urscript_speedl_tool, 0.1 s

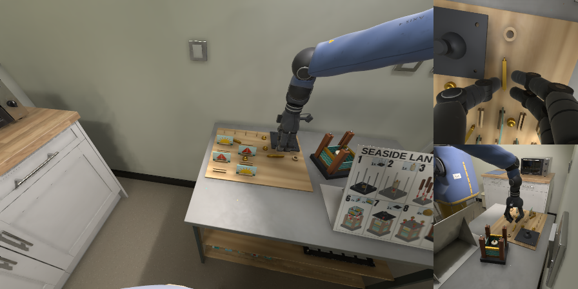R 289 519 561, 0 100 -1, -9 -1 -100, 15, tips 0 -19 177, 15 18 178, -15 18 178. Base. Camera 611, 0 68 74, 100 0 0

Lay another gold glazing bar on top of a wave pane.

speedl(in_tool([-0.003, 0.001, 0.075, 0.02, 0.02, -0.13]), a=5)
rq_move(231)
set_thumb([0.000, 0.000, 0.000])
set_index([0.000, 0.000, 0.000])
set_middle([0.000, 0.000, 0.000])
set_base([0.000, 0.000, 0.00])
